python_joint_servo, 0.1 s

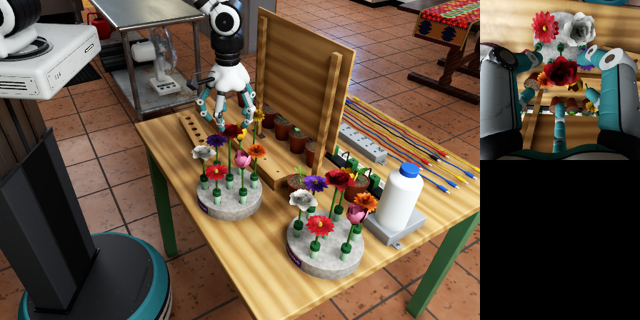R joints 2 32 107 0 40 -78, 578 -16 1092, 0 0 -100, 25 97 0, 86, tips 0 -51 146, 48 -16 146, 30 41 146, -30 41 146, -48 -16 146. Torso joints 880. Base. Camera 669 -820 1578, -6 79 -61, 100 8 1
arm.servo_j([0.033, 0.561, 1.868, 0.001, 0.707, -1.355])
arm.gripper.move(0.086)
arm.move_thumb(0.000, -0.051, 0.146)
arm.move_index(0.048, -0.016, 0.146)
arm.move_middle(0.030, 0.041, 0.146)
arm.move_ring(-0.030, 0.041, 0.146)
arm.move_little(-0.048, -0.016, 0.146)
torso.move(0.880)
base.move(0.000, 0.000, 0.000)

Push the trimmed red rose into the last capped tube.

arm.servo_j([0.047, 0.459, 1.888, 0.001, 0.791, -1.369])
arm.gripper.move(0.089)
arm.move_thumb(0.000, -0.053, 0.146)
arm.move_index(0.050, -0.016, 0.147)
arm.move_middle(0.032, 0.043, 0.146)
arm.move_ring(-0.031, 0.043, 0.146)
arm.move_little(-0.050, -0.016, 0.146)
